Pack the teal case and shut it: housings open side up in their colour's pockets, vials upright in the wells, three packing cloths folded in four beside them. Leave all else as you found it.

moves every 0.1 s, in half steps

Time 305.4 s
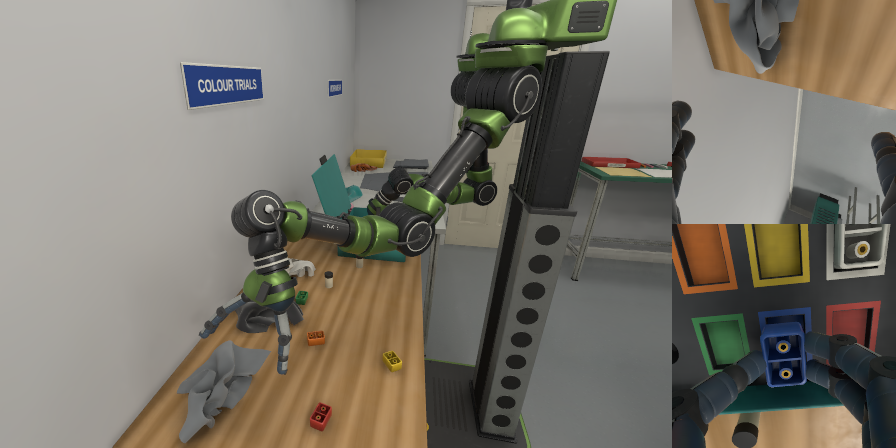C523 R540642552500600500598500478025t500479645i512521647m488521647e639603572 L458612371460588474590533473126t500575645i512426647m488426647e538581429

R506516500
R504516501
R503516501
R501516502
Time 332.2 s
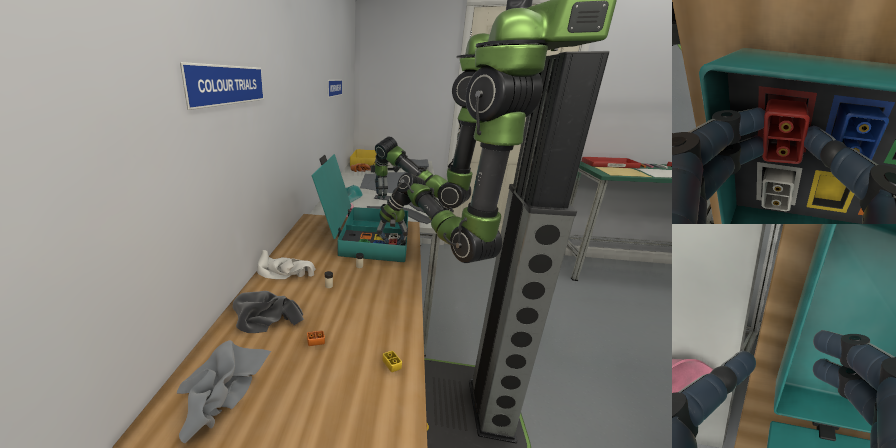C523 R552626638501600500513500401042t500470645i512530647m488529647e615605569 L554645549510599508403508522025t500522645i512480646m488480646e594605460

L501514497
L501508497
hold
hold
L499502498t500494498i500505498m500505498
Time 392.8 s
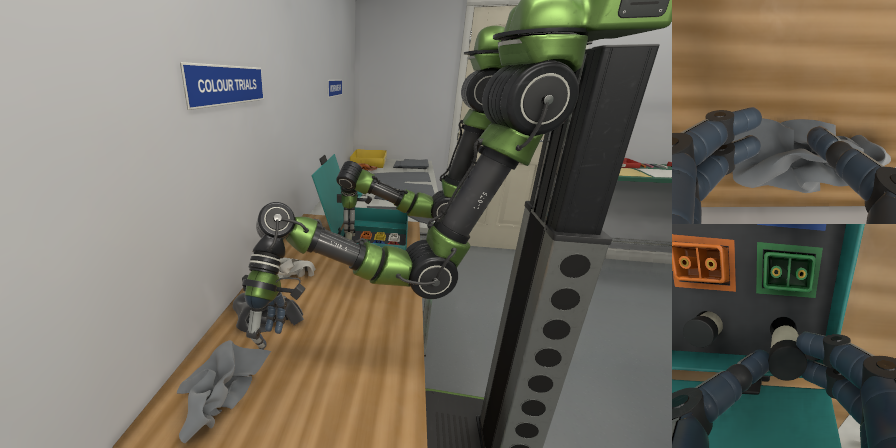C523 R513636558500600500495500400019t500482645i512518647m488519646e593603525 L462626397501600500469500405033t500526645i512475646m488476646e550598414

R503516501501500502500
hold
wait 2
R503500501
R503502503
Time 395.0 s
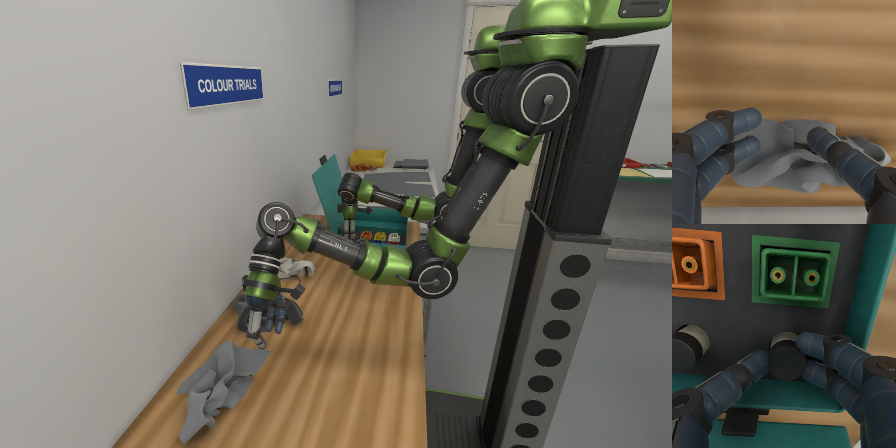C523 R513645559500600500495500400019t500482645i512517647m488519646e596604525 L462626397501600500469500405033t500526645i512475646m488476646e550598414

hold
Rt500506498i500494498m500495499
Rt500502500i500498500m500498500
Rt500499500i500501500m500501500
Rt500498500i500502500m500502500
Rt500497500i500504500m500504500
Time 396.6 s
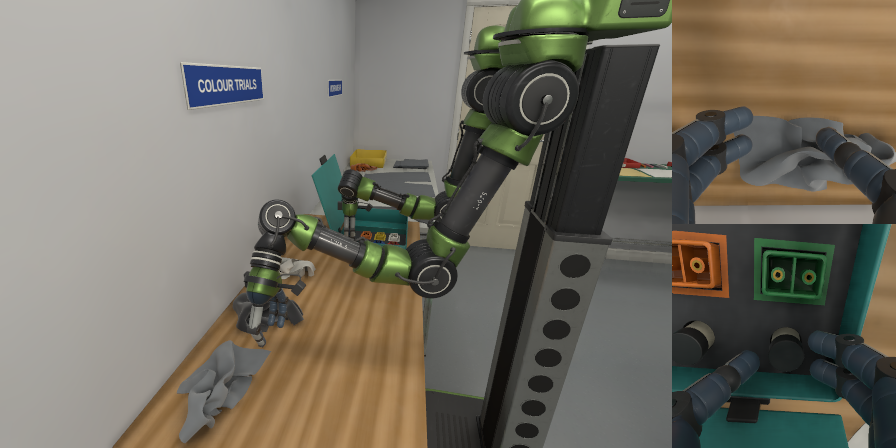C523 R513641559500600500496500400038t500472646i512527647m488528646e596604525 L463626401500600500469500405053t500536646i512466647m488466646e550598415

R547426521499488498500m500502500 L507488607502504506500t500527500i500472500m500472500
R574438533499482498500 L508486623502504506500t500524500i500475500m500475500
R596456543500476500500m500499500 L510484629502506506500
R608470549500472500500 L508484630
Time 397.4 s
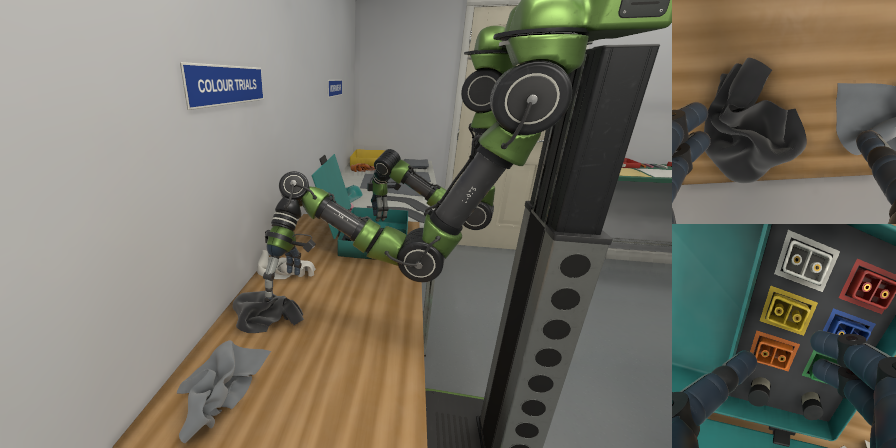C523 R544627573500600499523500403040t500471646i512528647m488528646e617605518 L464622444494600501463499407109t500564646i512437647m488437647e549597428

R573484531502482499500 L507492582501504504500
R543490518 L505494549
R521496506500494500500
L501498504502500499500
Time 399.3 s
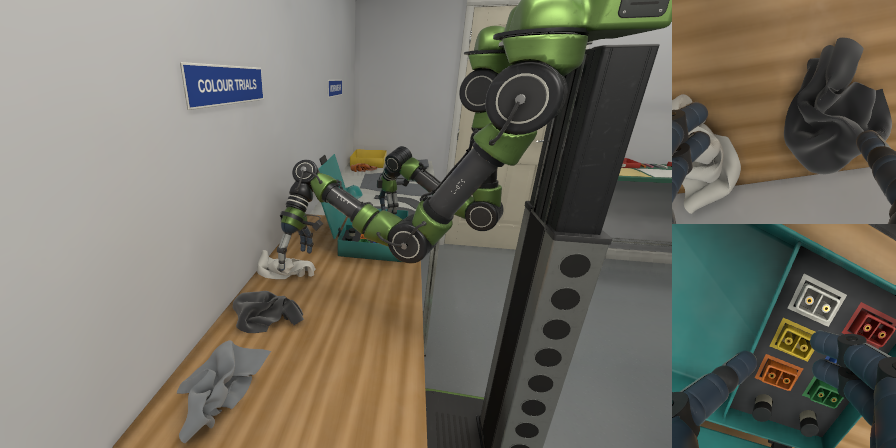C523 R551626577500600500530500405040t500471646i512528647m488528646e622604514 L469622474496600501453499412109t500564646i512437647m488437647e547592443

L525504612499516496500
L525504612499516496500
L523504612499516498500
L523502610499514498500
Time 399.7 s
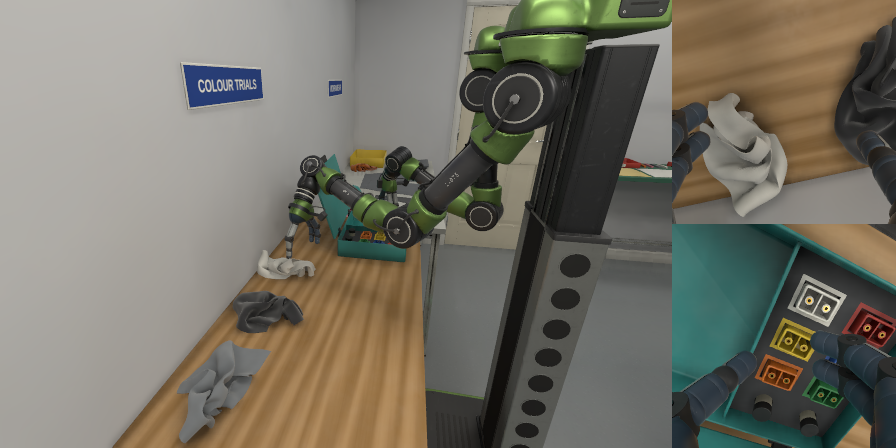C523 R552626577500600500530500405040t500471646i512528647m488528646e622604514 L473623494498600500445499417109t500564646i512437647m488437647e545587453

L522502594501512497500
L517500572501510497500
L511500541
L505498517
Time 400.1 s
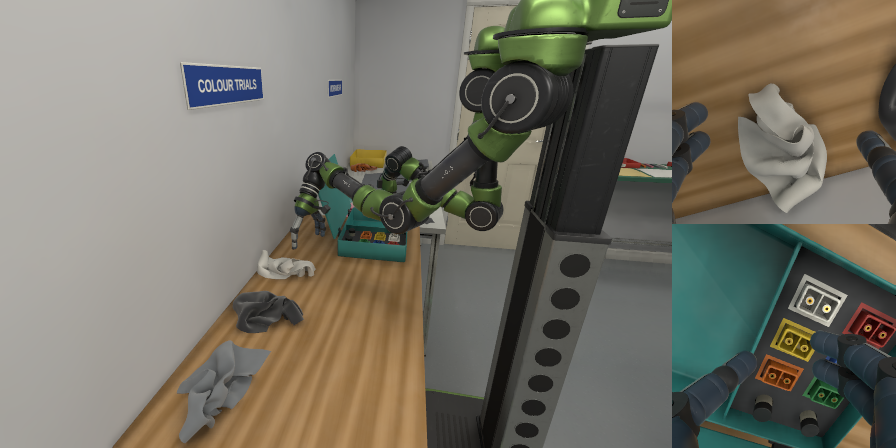C523 R552626577500600500530500405040t500471646i512528647m488528646e622604514 L477623510500600500439500421109t500564646i512437647m488437647e544582461

hold
hold
hold
hold
L501504497500498500500t500493500i500508500m500508500
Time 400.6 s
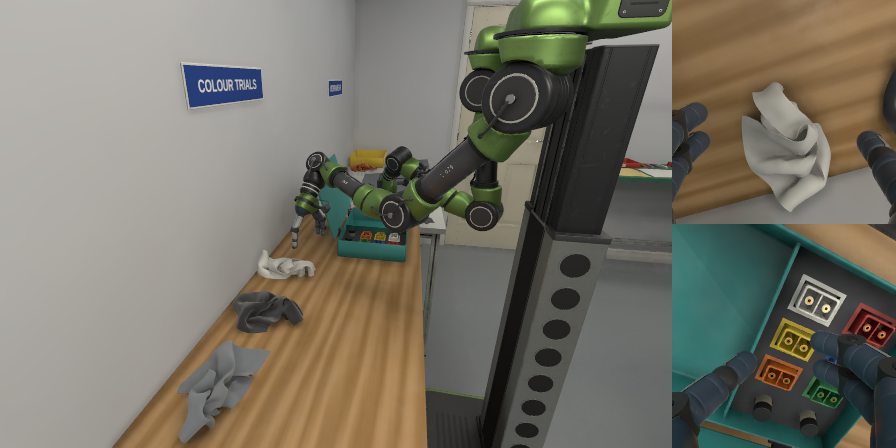C523 R552626577500600500530500405040t500471646i512528647m488528646e622604514 L477623511500600500439500421109t500564646i512437647m488437647e544582461

L502508499500496500500t500489500i500511500m500512500
L501516502500492500500t500489500i500511500m500512500
L501522502500490500500t500489500i500511500m500512500
L501524504500490500500t500489500i500511500m500512500
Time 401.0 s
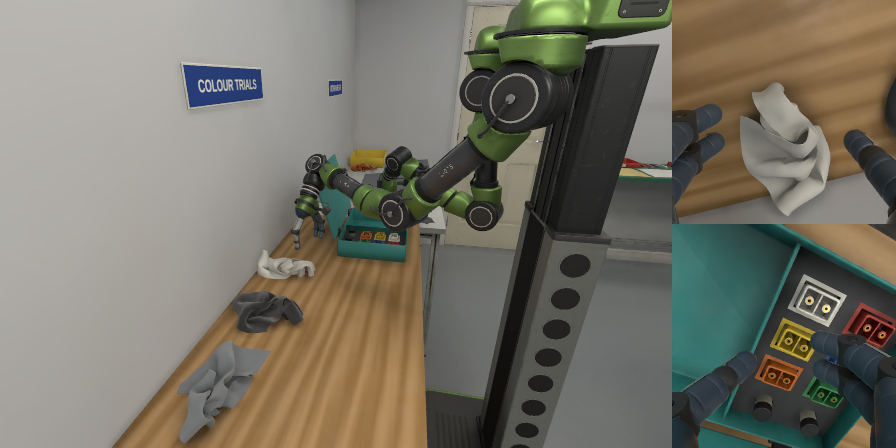C523 R552626577500600500530500405040t500471646i512528647m488528646e622604514 L477626512500600500442500419086t500552646i512449647m488450647e544581462

L501526504500490500500t500489500i500512500m500512500
L501524504500488500500t500489500i500512500m500512500
L501526504500488500500t500489500i500512500m500512500
L501526504502488499500t500488500i500512500m500512500
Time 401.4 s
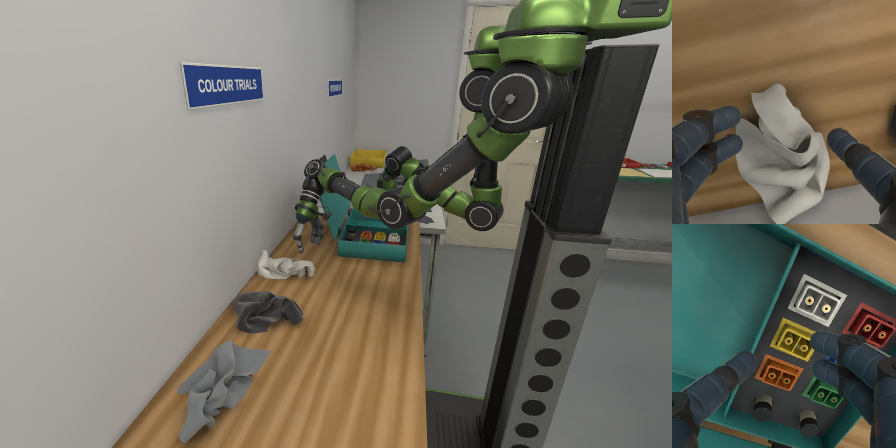C523 R552626577500600500530500405040t500471646i512528647m488528646e622604514 L476630513500600500447500415063t500541646i512461647m488462647e543579463

L501526504502488499500t500488500i500512500m500512500
L501526504501488502500t500487500i500512500m500511500
L501524504501488502500t500496499i500503499m500502499
L501524504500488500500t500492498i500506499m500506499
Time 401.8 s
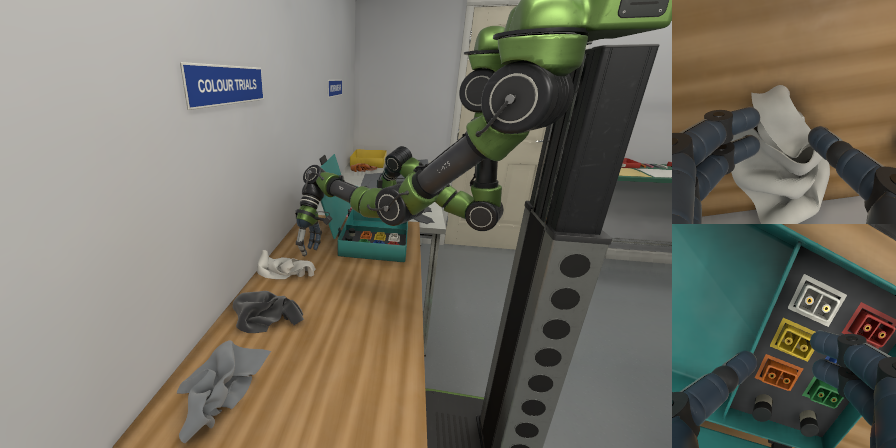C523 R552626577500600500530500405040t500471646i512528647m488528646e622604514 L476635514500600500454500411034t500526646i512475647m488476647e542578464

L501524504500488500500t500497499i500502500m500501500
L499526504500488500500t500493498i500506499m500505499
L501526504500490500500t500500501i500502501m500501501
L499526504502490499500t500498500i500502500m500502500
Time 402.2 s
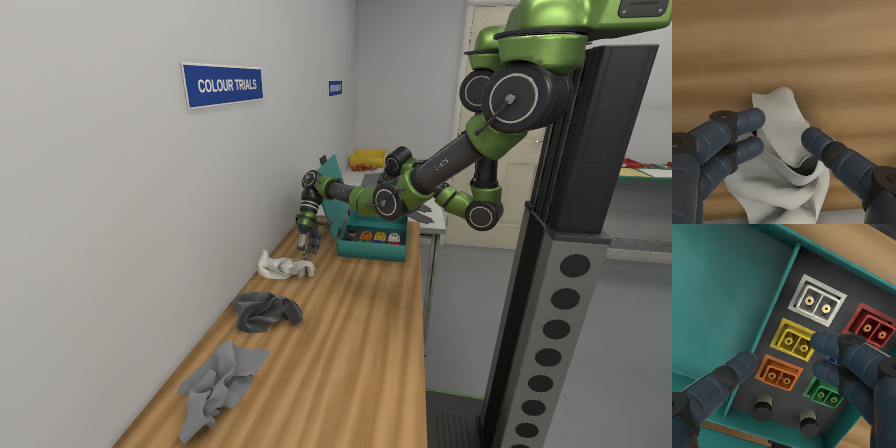C523 R552626577500600500530500405040t500471646i512528647m488528646e622604514 L476639515500600500459500409026t500521644i512478646m488478646e540575466

L501526504502490499500t500502501i500499500m500499500
L501526502500488500500m500500501
L501524504500488500500m500499500
L501524504500490500500
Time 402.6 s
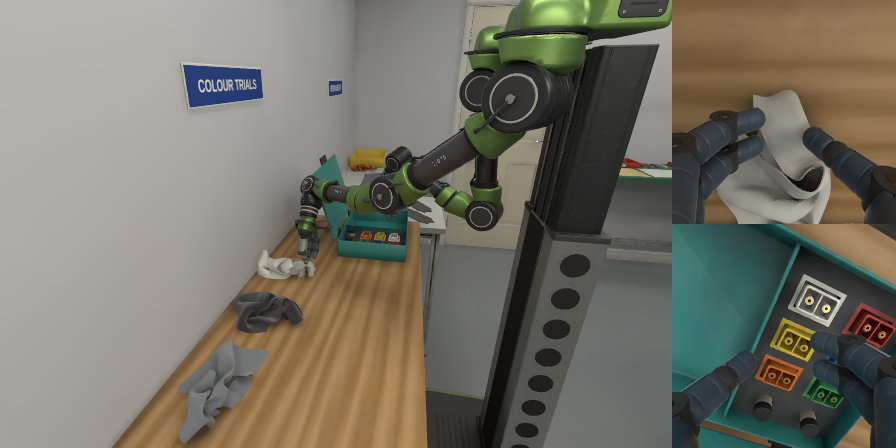C523 R552626577500600500530500405040t500471646i512528647m488528646e622604514 L476645516500600500466500406028t500523645i512478646m488478647e538571469

L501524502501492502500
L502526499501494502500
L502524499
L503520497
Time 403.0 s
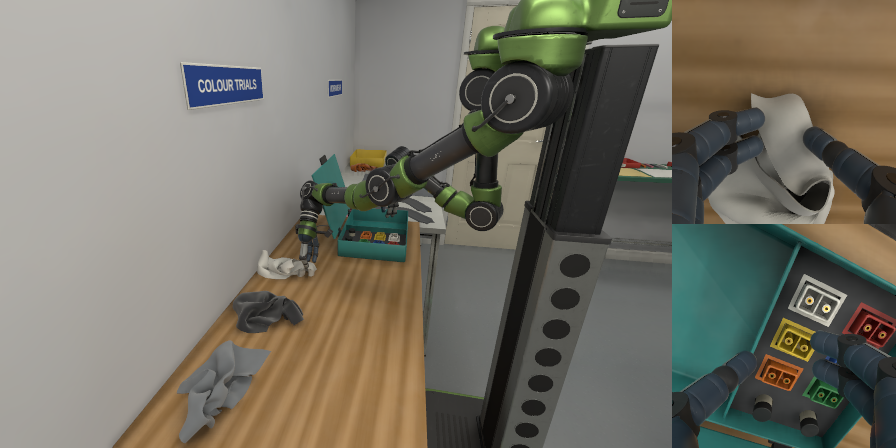C523 R552626577500600500530500405040t500471646i512528647m488528646e622604514 L476649517500600500470500405028t500523645i512478646m488478646e536567471

L503514497
L503508497
hold
hold
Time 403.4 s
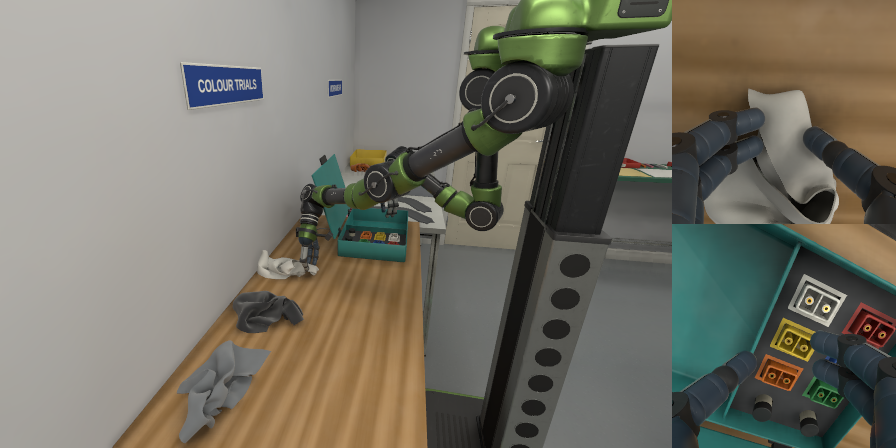C523 R552626577500600500530500405040t500471646i512528647m488528646e622604514 L476652517500600500470500405028t500523645i512478646m488478646e535565472

hold
hold
hold
L501498496
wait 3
L503498495501500502500
L505500494502498506500
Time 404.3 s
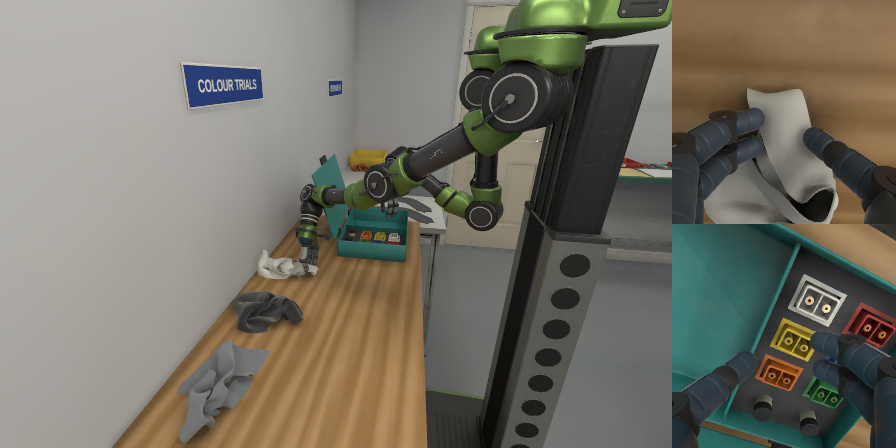C523 R552626577500600500530500405040t500471646i512528647m488528646e622604514 L476652517499600500470500405028t500523645i512478646m488478646e535565472

L506504494503498510500
L506506494504496513500
L506506494505496515500
L506506494505494515500
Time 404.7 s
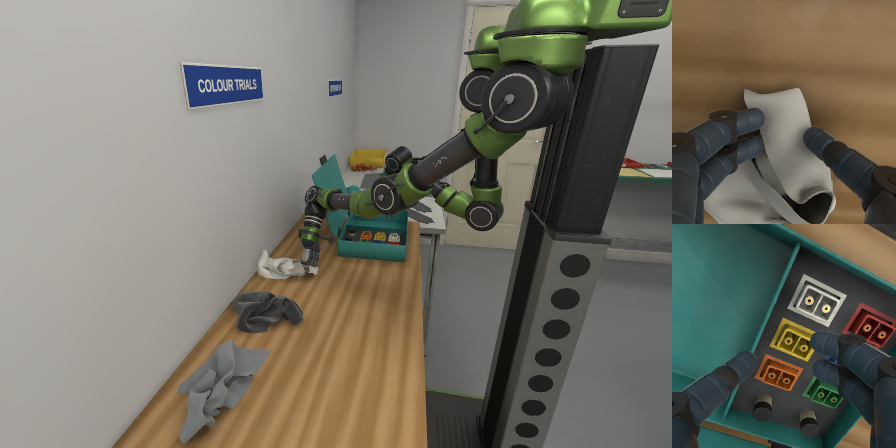C523 R552626577500600500530500405040t500471646i512528647m488528646e622604514 L476653516492600502472500404028t500523645i512478646m488478646e539572469

L506508494504496513500
L505510494504496511500
L505514494
L503516497
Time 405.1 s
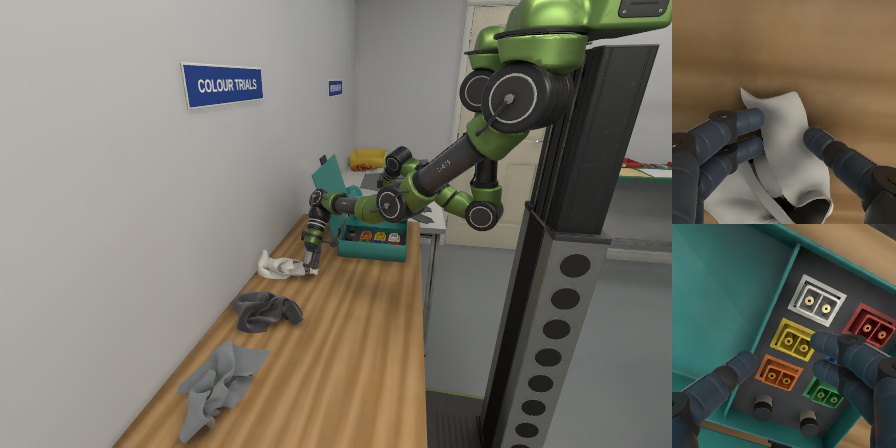C523 R552626577500600500530500405040t500471646i512528647m488528646e622604514 L477655516486599504474500403028t500523645i512478646m488478646e543577466

L503514497
L502510499
L501506497
Li500500501
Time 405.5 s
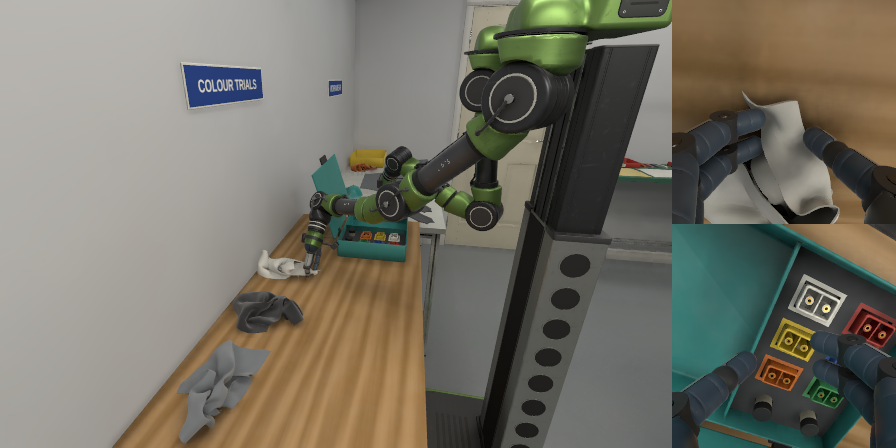C523 R552626577500600500530500405040t500471646i512528647m488528646e622604514 L477657516486599504474500403028t500523645i512479646m488478646e542576467

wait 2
Lt500499500i500500501m500501500
Lt500496500i500504500m500504500
hold
Lt500496500m500504500
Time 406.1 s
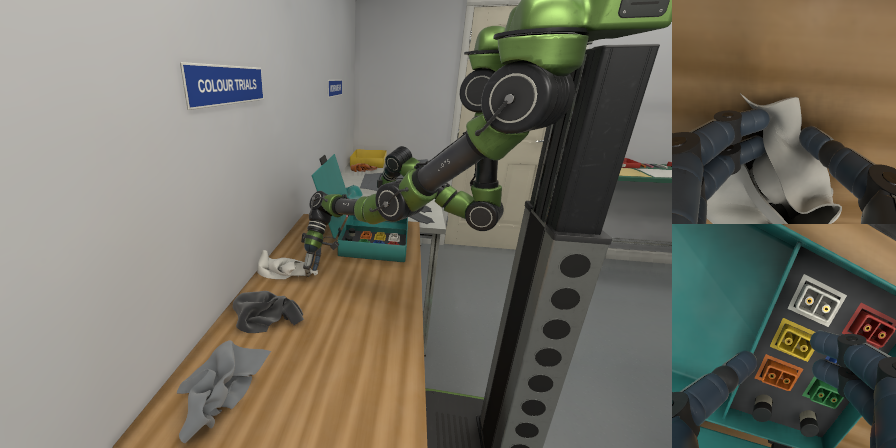C523 R552626577500600500530500405040t500471646i512528647m488528646e622604514 L477657516486599504474500403021t500520645i512481646m488480646e542576467

Lt500496500i500503500m500504500
Lt500496500i500503501m500504500
Lt500496500i500503501m500504500
Lt500496500i500503501m500504500
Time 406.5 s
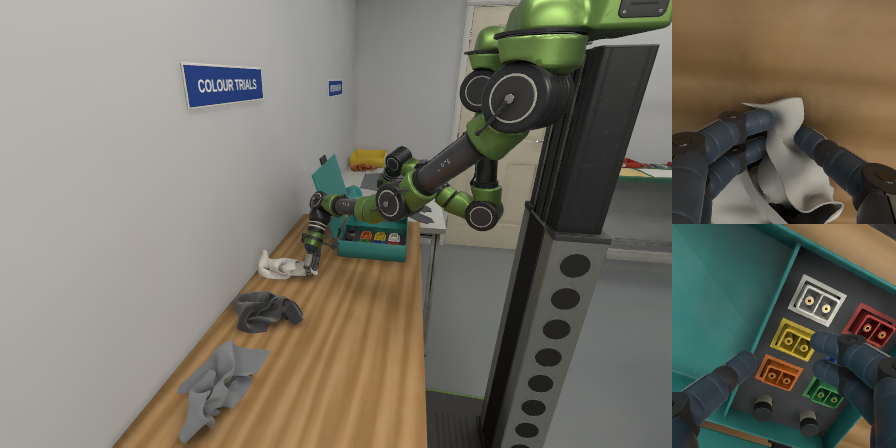C523 R552626577500600500530500405040t500471646i512528647m488528646e622604514 L477657516486599504474500403014t500515645i512484646m488484646e542576467

Lt500496500i500504500m500504500
Lt500496500i500504500m500504500
Lt500496500i500504500m500505500
Lt500495500i500504500m500505500
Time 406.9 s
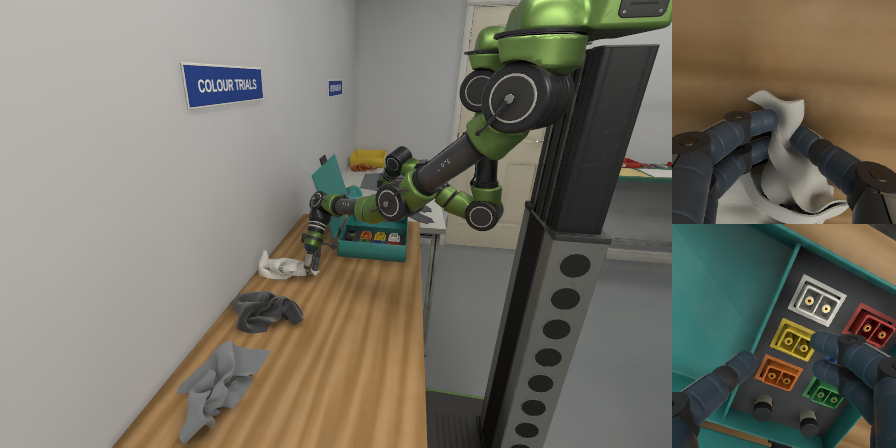C523 R552626577500600500530500405040t500471646i512528647m488528646e622604514 L477657516486599504474500403007t500512646i512487646m488488647e542576467

Lt500495500m500505500
Lt500494500i500504501m500506500
Lt500499499m500507499
Lt500499499i500505500m500508499
Li500500499m500509498
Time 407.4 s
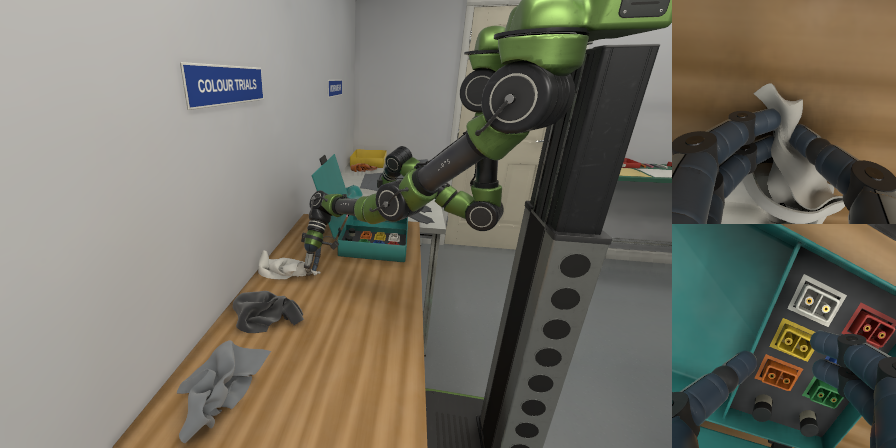C523 R552626577500600500530500405040t500471646i512528647m488528646e622604514 L477656516486599504474500403005t500512647i512489647m488490648e542576467

Lm500508498
Lt500493497i500505498m500507497
Lt500485493i500511496m500512494
Lt500478489i500517494m500517491
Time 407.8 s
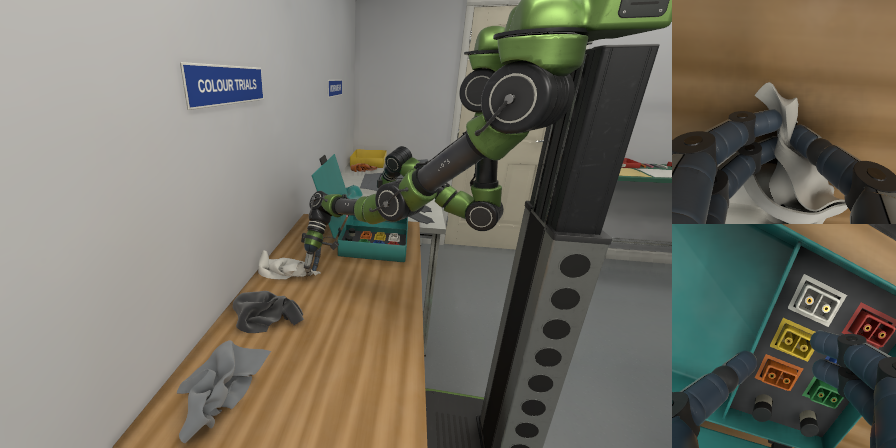C523 R552626577500600500530500405040t500471646i512528647m488528646e622604514 L477657516486599504474500403002t500511646i512491646m488494648e542576467

Lt500478488i500517493m500518490
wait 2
L505490494501504502500
L505478490501510502500
L510458484501518502500
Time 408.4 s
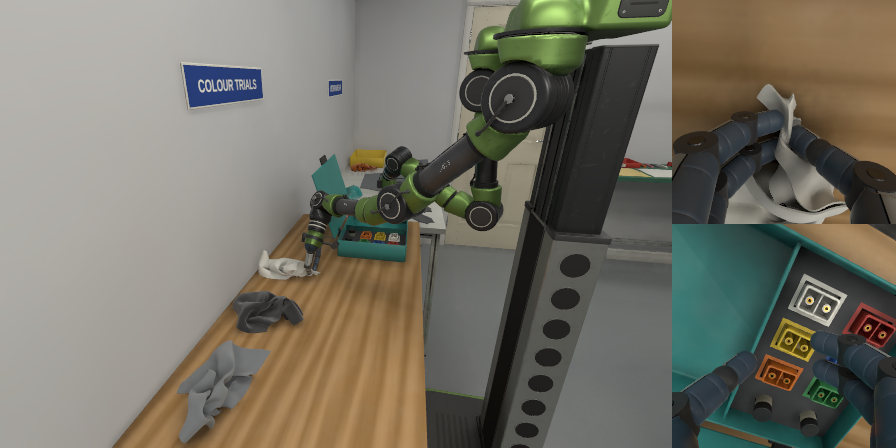C523 R551626577500600500530500405040t500471646i512528647m488528646e622604514 L477656515485599504473500404000t500511645i512491646m488494647e544578465

L510446480500526500500
L512450471500532500500
L510462465497538499500
L508476460495540497500
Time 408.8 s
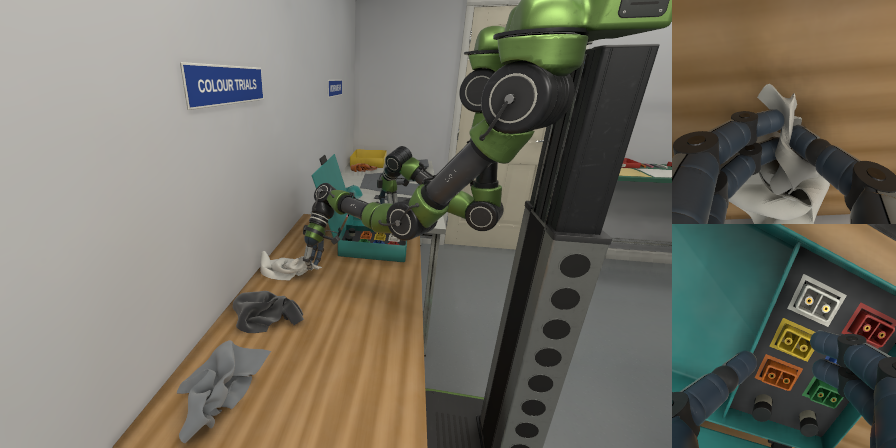C523 R552626577500600500530500405040t500471646i512528647m488528646e622604514 L479648511486599507456500410000t500511645i512491646m488494647e550587457

L506484458495540497500
L505490456494540495500
L506490458494542495500
L508490458495542497500
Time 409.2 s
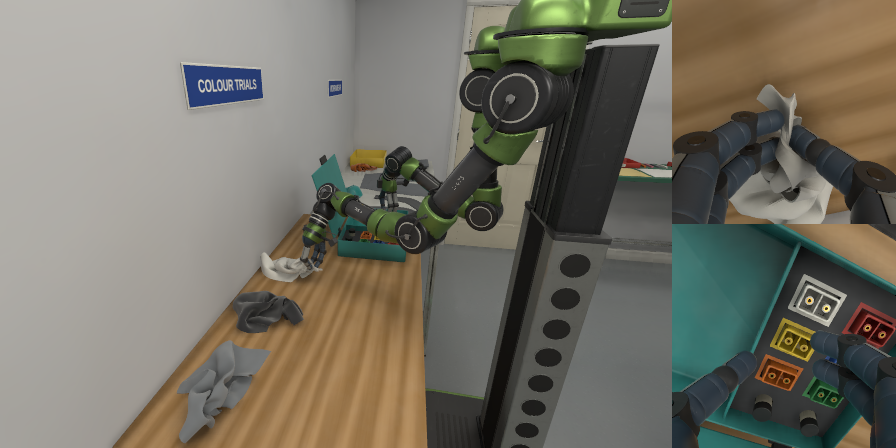C523 R551626577500600500530500405040t500471646i512528647m488528646e621604514 L479645505491599506436499423000t500510645i512491646m488495647e554592450

L508490458495542497500
L508490458495540497500
L506490458495540497500
L506490458495542497500
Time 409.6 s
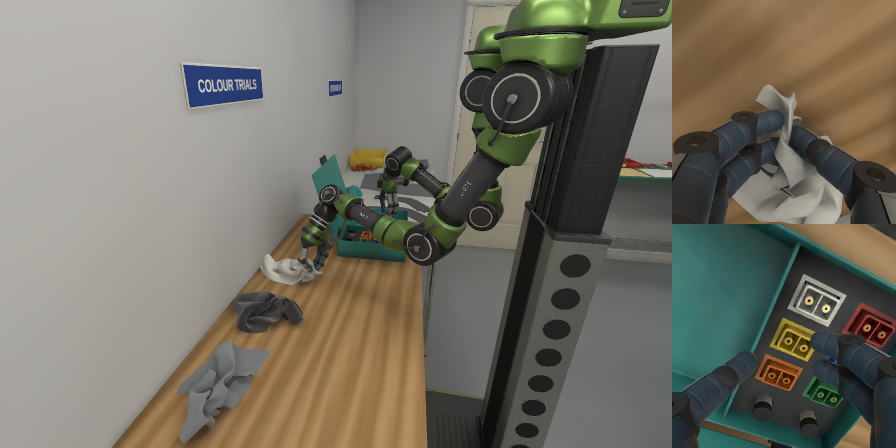C523 R552626577500600500530500405040t500471646i512528647m488528646e621604514 L480644499493600506421498439000t500511645i512491646m488495647e558596443

L506490458494542495500
L506490458494542495500
L506490458495540497500
L508492458495540497500
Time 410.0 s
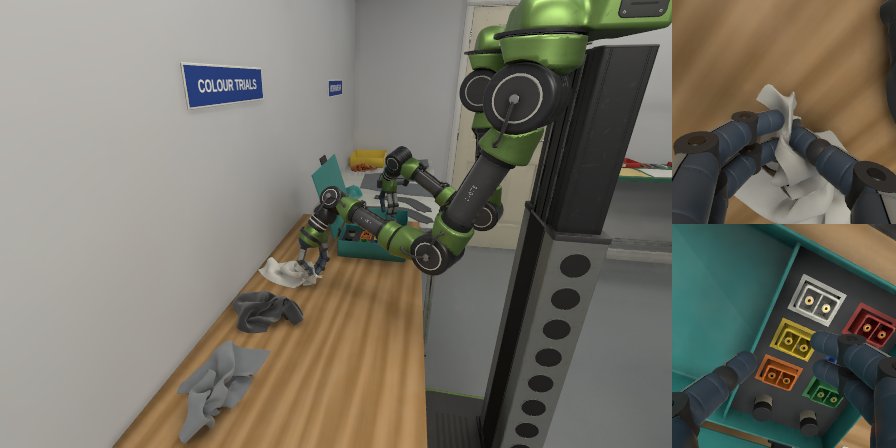C523 R552626577500600500530500405040t500471646i512528647m488528646e621604514 L481642491497600503407499463000t500511645i512492646m488495646e562599437

L506490460497540497500
L506492465497534497500
L504494472497526497500
L503496484497516499500
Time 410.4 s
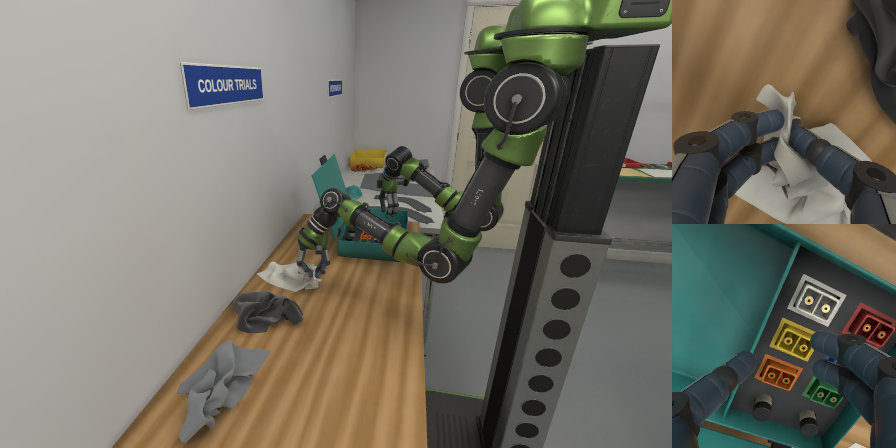C523 R552626577500600500530500405040t500471646i512528647m488528646e621604514 L482641485500600501401500484000t500511645i512492646m488495646e564601432

hold
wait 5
L502500499
hold
hold
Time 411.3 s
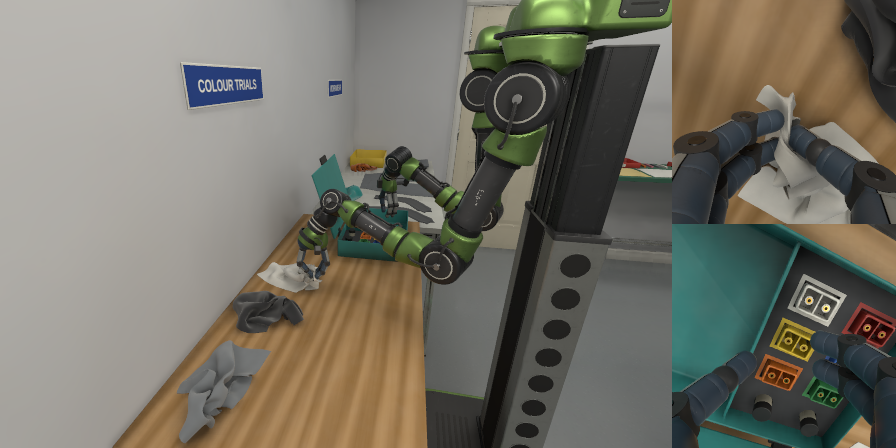C523 R552626577500600500530500405040t500471646i512528647m488528646e621604514 L482641484500600500401500487000t500511645i512492646m488495646e565601432

hold
R491500478502496499500t500502499i500498499m500499500 L501498497504502501500
R476500457502490499500t500506499i500495499m500496500 L501498497511502501500
R457502425500480500500t500502500i500498500m500499500 L503498495519504500500
R444502404500474500500t500504499i500496499m500497499 L503500495523504499500
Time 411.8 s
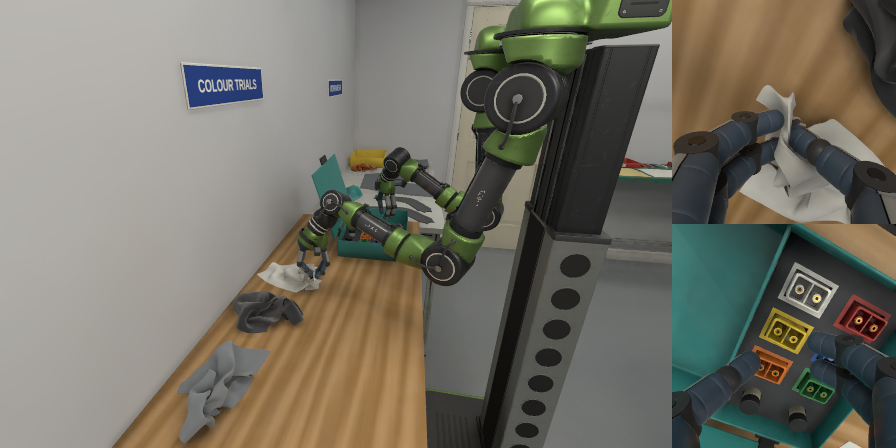C523 R548626571500600500535500406033t500475645i512525646m488526646e623604515 L482641484500600505401501488000t500511645i512492646m488495646e566602430

R435502388500470500500t500498500i500501500m500500501 L503500495527506500500
R433502383500468500500m500500501 L501500496527506500500
R431502383498468501500t500498501m500501501 L501498496528506502500
R431502383498468501500t500499501 L501500496528506502500
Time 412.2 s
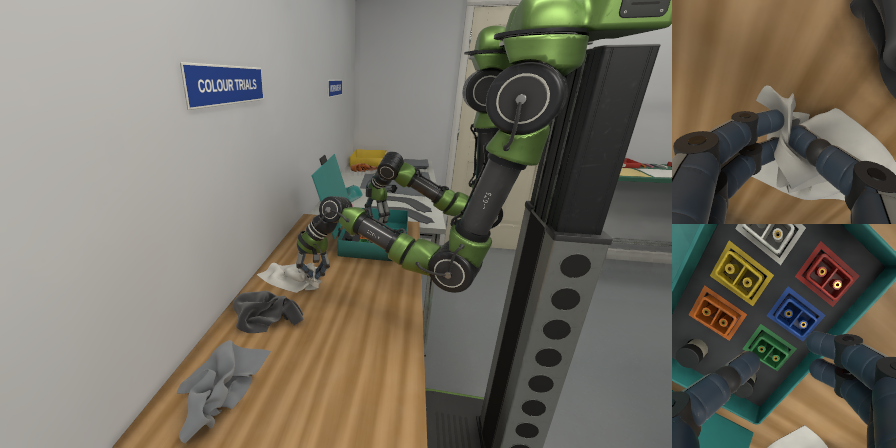C523 R536627552501600501551501414035t500473645i512525646m488526647e623604519 L482641484501598521400503492000t500511645i512492646m488495646e569603426

R428502386498468501500 L501500496530506501500
R423504390498466501500 L503500495527506500500
R408510408498464501500 L503498497525504500500
R393518429498462501500 L501498497519504500500
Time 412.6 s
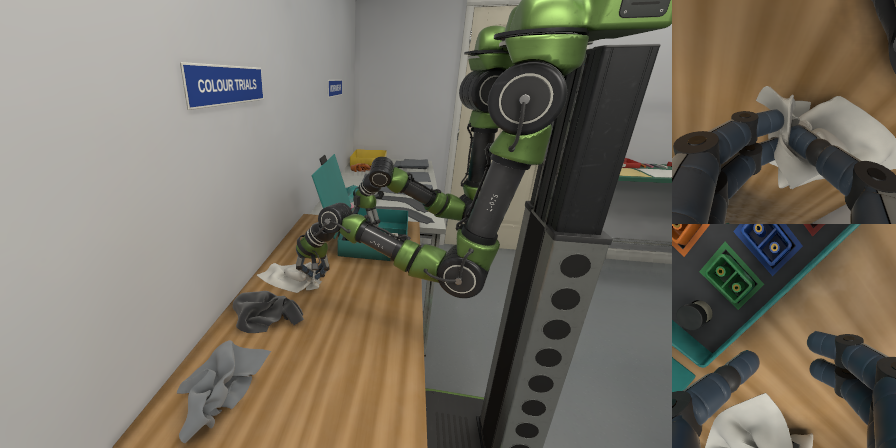C523 R523628534501600501567501426036t500473646i512525646m488526647e614605522 L482641484502593536400503496000t500511645i512492646m488495646e573604422

R382524447498460501500
R376526460499460503500
R374526467499460503500
R375530471499460503500
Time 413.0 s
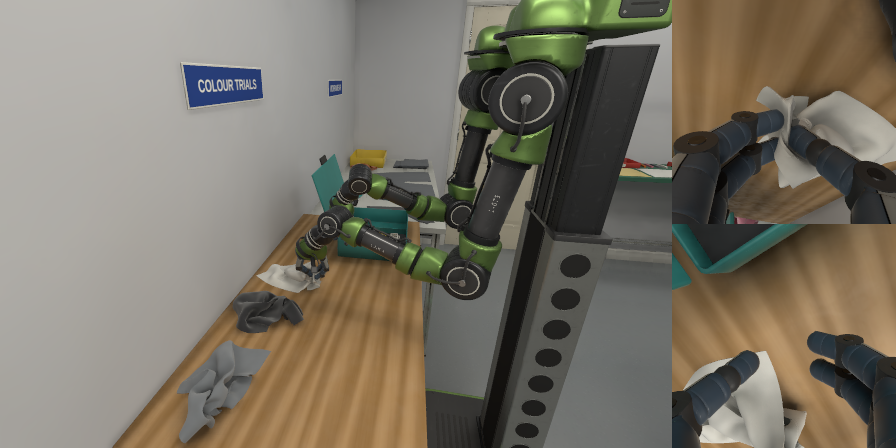C523 R502632526501600501582500443036t500473646i512525646m488526647e598604521 L482641484502591541400504497000t500511645i512491646m488495646e573604421

R385544474499466503500
R398562478499472503500
R426568486
R451564492499492503500
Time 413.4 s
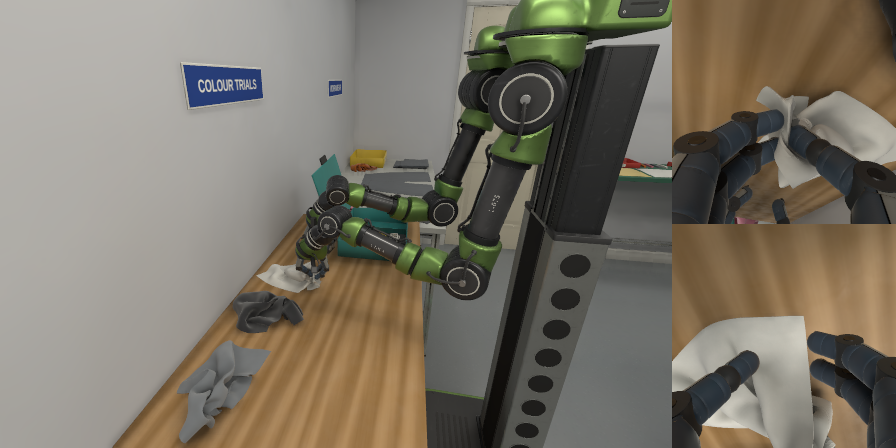C523 R486640522501600501591500458036t500473646i512525646m488526647e585601520 L482641484502591541400504497000t500511645i512491646m488495646e574604421

R477542499
hold
hold
hold
